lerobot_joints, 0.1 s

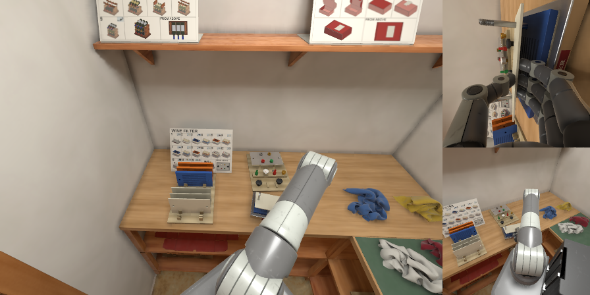R joints 73 78 -5 130 111 122 -51, 276 -425 946, 64 -70 -33, -23 24 -94, 0, tips 0 -12 175, 30 10 178, 0 10 178, -30 10 178. Torso joints 975. Base. Head -35 41. Camera 9 108 1853, 62 -43 -66, -57 -82 0
{"j1.pos": 73.1, "j2.pos": 78.2, "j3.pos": -4.6, "j4.pos": 130.4, "j5.pos": 111.4, "j6.pos": 121.5, "j7.pos": -50.8, "grip.pos": 0, "thumb_x.pos": 0.0, "thumb_y.pos": -12.0, "thumb_z.pos": 175.4, "index_x.pos": 30.3, "index_y.pos": 10.4, "index_z.pos": 177.6, "middle_x.pos": 0.0, "middle_y.pos": 9.9, "middle_z.pos": 177.9, "ring_x.pos": -30.3, "ring_y.pos": 9.6, "ring_z.pos": 177.8, "t1.pos": 975.3, "forward.pos": 0.0, "left.pos": 0.0, "turn_left.pos": 0.0, "pan.pos": -34.6, "tilt.pos": 41.3}

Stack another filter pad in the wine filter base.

{"j1.pos": 73.2, "j2.pos": 77.9, "j3.pos": -4.8, "j4.pos": 131.0, "j5.pos": 111.2, "j6.pos": 121.4, "j7.pos": -50.4, "grip.pos": 0, "thumb_x.pos": 0.0, "thumb_y.pos": -13.5, "thumb_z.pos": 175.4, "index_x.pos": 30.3, "index_y.pos": 11.9, "index_z.pos": 177.6, "middle_x.pos": 0.0, "middle_y.pos": 11.5, "middle_z.pos": 177.9, "ring_x.pos": -30.3, "ring_y.pos": 11.2, "ring_z.pos": 177.8, "t1.pos": 975.2, "forward.pos": 0.0, "left.pos": 0.0, "turn_left.pos": 0.0, "pan.pos": -34.6, "tilt.pos": 41.3}
